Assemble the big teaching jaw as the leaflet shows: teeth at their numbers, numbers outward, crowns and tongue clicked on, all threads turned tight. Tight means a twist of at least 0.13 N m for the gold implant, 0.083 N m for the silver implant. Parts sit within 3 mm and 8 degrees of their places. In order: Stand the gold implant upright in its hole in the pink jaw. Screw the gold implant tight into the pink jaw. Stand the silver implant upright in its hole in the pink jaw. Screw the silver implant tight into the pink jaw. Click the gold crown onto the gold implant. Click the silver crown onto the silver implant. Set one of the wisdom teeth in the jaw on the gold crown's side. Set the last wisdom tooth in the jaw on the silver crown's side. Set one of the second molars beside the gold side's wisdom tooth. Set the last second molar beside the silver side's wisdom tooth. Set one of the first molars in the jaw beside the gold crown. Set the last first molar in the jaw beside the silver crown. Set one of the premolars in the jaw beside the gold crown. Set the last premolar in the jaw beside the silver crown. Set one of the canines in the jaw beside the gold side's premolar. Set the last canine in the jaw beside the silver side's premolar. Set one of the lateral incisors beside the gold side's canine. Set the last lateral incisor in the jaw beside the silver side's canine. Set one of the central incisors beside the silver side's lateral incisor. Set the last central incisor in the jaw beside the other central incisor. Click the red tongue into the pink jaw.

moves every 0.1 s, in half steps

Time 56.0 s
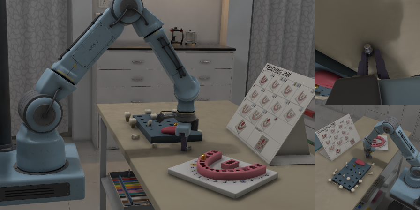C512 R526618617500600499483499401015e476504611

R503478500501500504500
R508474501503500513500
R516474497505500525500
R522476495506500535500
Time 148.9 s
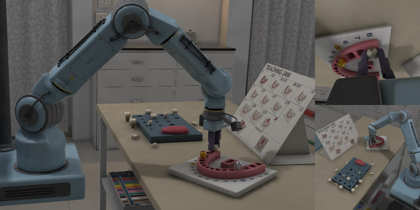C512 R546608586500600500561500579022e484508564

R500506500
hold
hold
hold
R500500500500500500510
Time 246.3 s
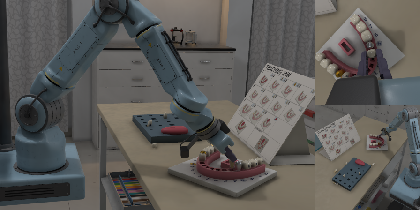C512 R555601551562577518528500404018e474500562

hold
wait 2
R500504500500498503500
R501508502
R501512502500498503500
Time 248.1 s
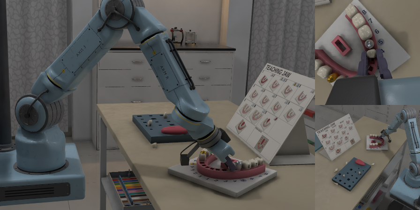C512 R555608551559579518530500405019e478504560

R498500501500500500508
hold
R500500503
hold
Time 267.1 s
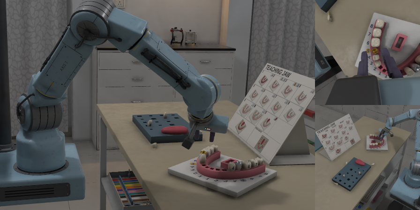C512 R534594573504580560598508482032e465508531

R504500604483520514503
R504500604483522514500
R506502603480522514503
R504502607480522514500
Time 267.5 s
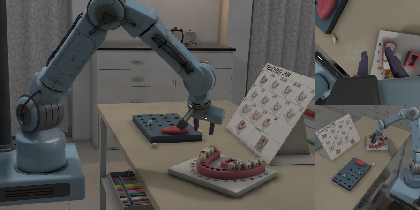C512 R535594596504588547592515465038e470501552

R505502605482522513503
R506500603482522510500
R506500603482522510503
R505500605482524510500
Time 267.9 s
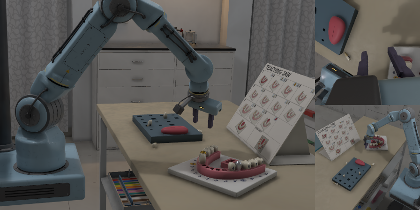C512 R536594619503594534584516448044e474498574

R504502604482524510503
R504500607481524508500
R505500605480524507503
R506500603481524506500
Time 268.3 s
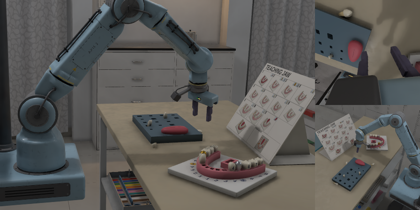C512 R537595642502598520572513431050e477501596

R504502604481524506503
R504510601481524506500
R505518593483522504500
R504530576487518503500
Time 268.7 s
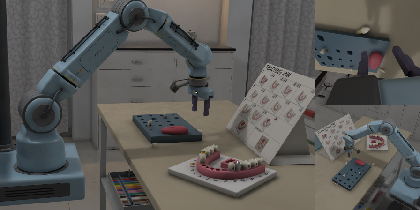C512 R538596663500600506558505419053e479509616

R502540561490514501503
R501544541493510501500
R501542526496506501500
R503530510
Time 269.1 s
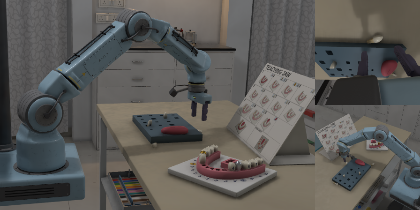C512 R538605673500600500551500414056e482518627

R501518504
R500506500
hold
hold
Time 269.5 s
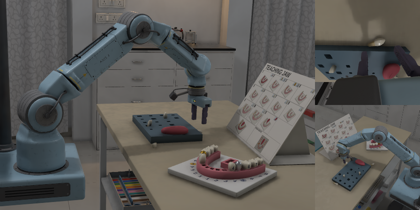C512 R538608673500600500551500414056e482519627

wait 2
R500506500500502500500
R498512501500504500500
R500520503499506498500
R500526503500508497500
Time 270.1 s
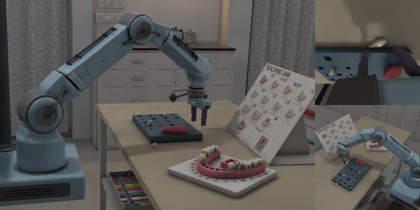C512 R538610673500600500548500413056e483520628

R498530501502506499500
R500530500500504500500
R500528500
R498526501
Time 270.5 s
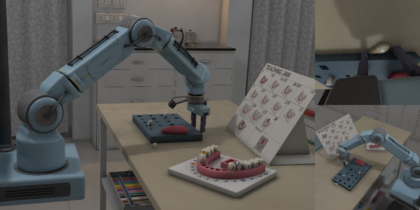C512 R538616674501600500545500411056e484523630

R500518500
R501510502
R502504499
R500502497
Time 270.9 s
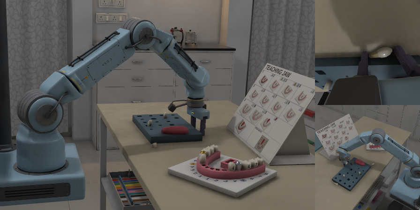C512 R538619674501600500545500411056e485524630

hold
hold
R500500500500500500488
R502500499
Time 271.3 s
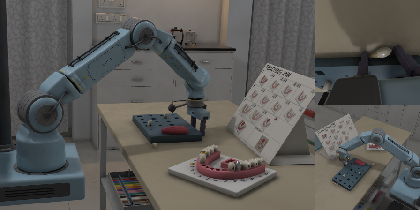C512 R538619673501600500545500411054e485524630

hold
hold
R500500500500500500493
hold
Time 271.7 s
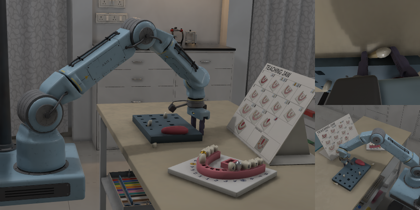C512 R538619673501600500545500411047e485524630

hold
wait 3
R500492500
R500482500
R500466500
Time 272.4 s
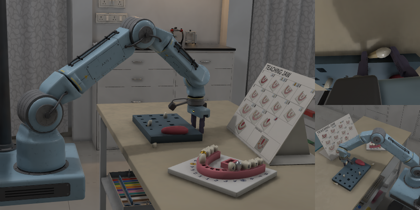C512 R538617673501600500545500411047e485523630

R500456497
R501448483500496500500
R504450465500490500500
R506462440500482500500
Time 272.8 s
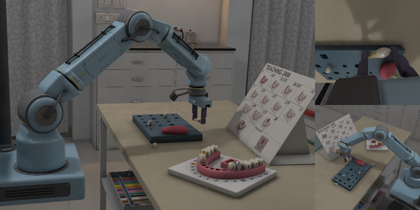C512 R539606668501600500550500413047e482517625

R510476418500474500500
R512488400500470500500
R512496390500466500500
R512504393500468500500
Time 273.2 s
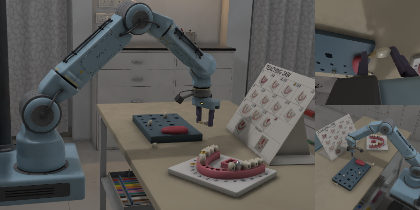C512 R542604646501600501569500428047e482510611

R513512395500468500500
R510530410500472500500
R509546424500478500500
R507554447498484501500
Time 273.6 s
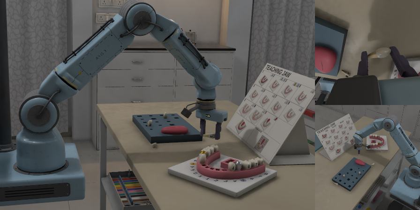C512 R544611628500600501582500442047e486509599

R504552468499490498500
R501540483499494498500
R499522493
R500510497
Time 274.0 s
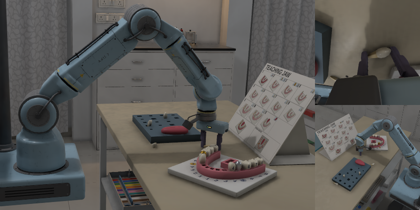C512 R544619624501600500584500445047e490513597

hold
hold
R500500503500500500510
R498500501500500500507
R498500501
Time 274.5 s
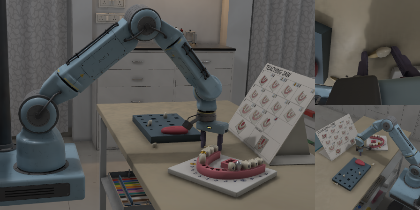C512 R544619625501600500584499445054e490513598

hold
hold
R500492500
R500484500
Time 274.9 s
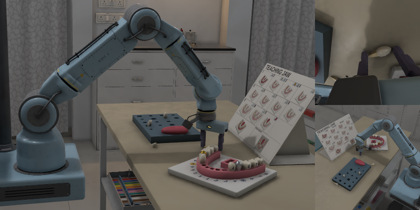C512 R544618625501600500584499445054e489513598

R503476500503506503500
R506474498502516509500
R512472495503526516500
R515476496504536520496
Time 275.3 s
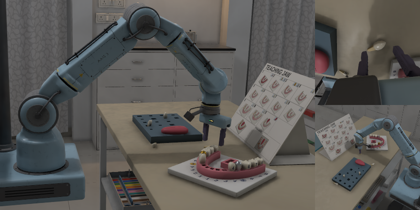C512 R546612624493600503574507434054e489512596

R520484493504546526500
R523488493502552530492
R525490495499556533500
R523492493494554534495
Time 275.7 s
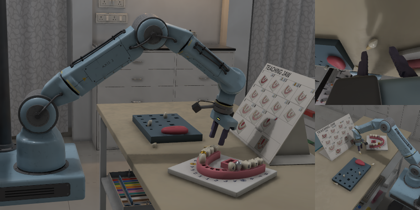C512 R551609623473596509540520410044e495520596

R523492493493552535500
R523492493491550536496
R523490493487552537500
R523492493484548537495
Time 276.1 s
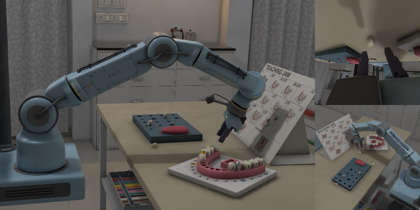C512 R556607621453587516497516401035e504533597

R519496494484542534500
R515502496485536531497
R507506499487526524500
R500512500491516518500
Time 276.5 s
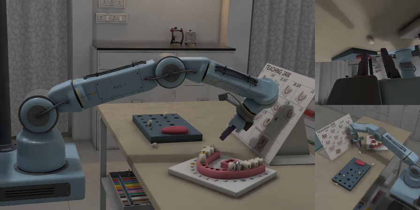C512 R559607621440578519471502404029e511549598

R496514501496508508500
R496512501
R496506501
R499502498500500500500
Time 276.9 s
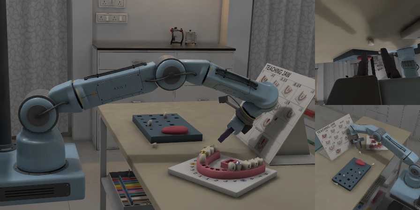C512 R558609621439577520469500405029e511551598

hold
hold
hold
R497506503498498501500
R491512505
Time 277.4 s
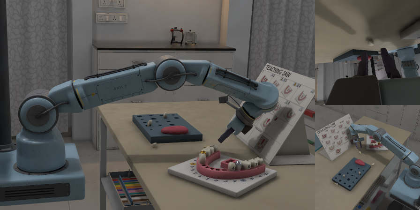C512 R558610621439576520469500405029e511551598

R487520509497498503500
R481524508
R479528510497498500500
R480524507
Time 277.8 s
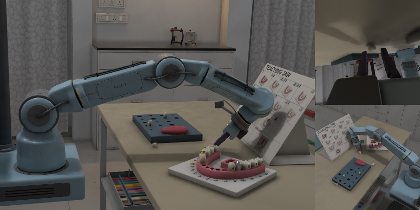C512 R554615623438576517470498405029e510549600

R484518506
R490514503
R494506500
R497502497
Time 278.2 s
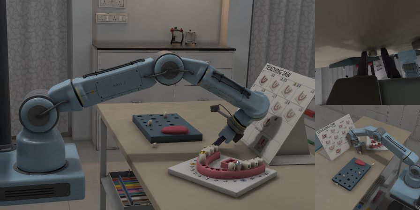C512 R551618624438576517471497404029e509547601

hold
hold
R500500500501500502487
hold
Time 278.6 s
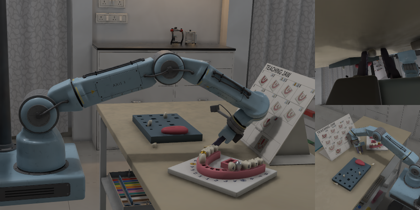C512 R551618623438576517471498404028e509547601

hold
hold
R500500500499500498495
hold
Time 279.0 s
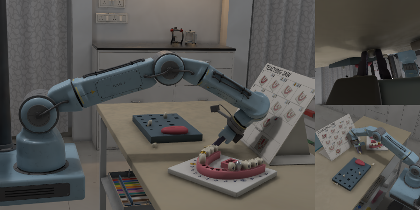C512 R551618623438576517471497404018e509547601

hold
hold
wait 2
R500492500
R500484500
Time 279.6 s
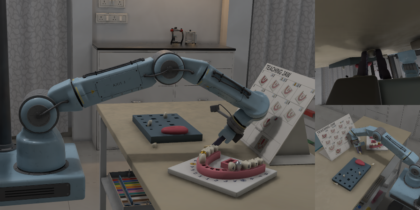C512 R551617623438576517471497404017e509547601

R499470498
R500456497
R501440492500500497500
R501432486501498492500
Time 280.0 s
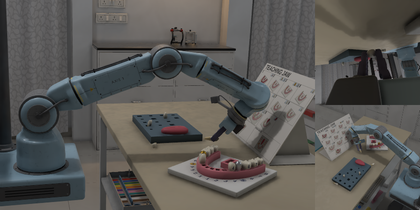C512 R551608622439577517470498404017e507541600

R500430472500496484500
R498438457501496476500
R498452436500494463500
R498468423501492455500
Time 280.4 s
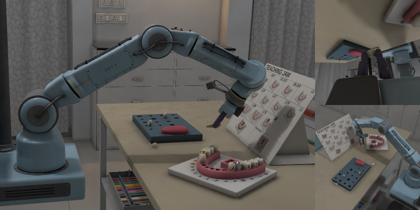C512 R551595613453587516474504403017e499524595

R500484416500492450500
R501496415497492450500
R501500415496490449500
R502500412494490447500
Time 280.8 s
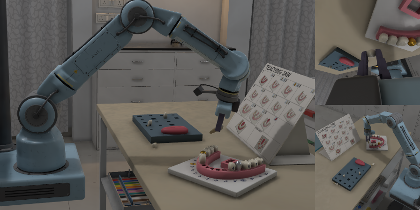C512 R551593595487598514484512402017e485507587

R501498408493490446500
R501498408493490446500
R502498409492490447500
R501498421491492452500
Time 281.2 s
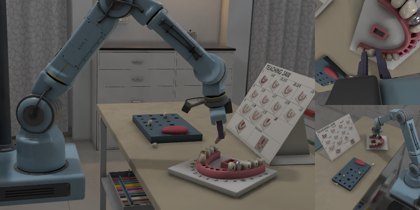C512 R551593575526596510496511401017e472497577

R501500436493492461500
R501500442494494465500
R500504445494496468500
R501510452492496472500
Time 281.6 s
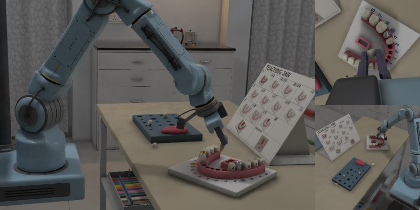C512 R552594562551586508503507400017e466494563

R499514456492496475500
R499514459493496477500
R499518462496496477500
R500524466496496480500
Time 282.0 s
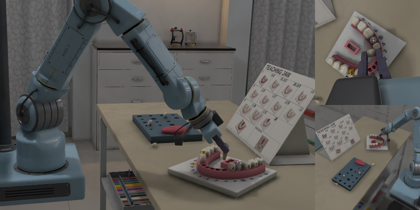C512 R551597553565576505507501400017e463499545

R502522477497498487500
R501516492499500493500
hold
R499504498
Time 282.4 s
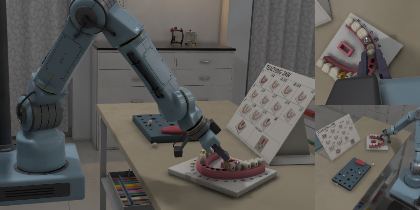C512 R552600550570571505508499400017e462503536

hold
hold
hold
R498502501
R498506501501502502500
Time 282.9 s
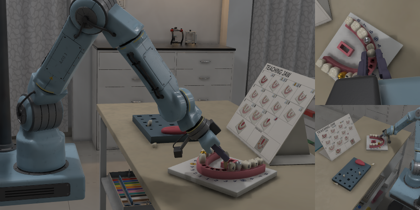C512 R552601550570571505508499400017e463503536

R498510501
R498510501500502503500
R497512500
R500510500500502500500
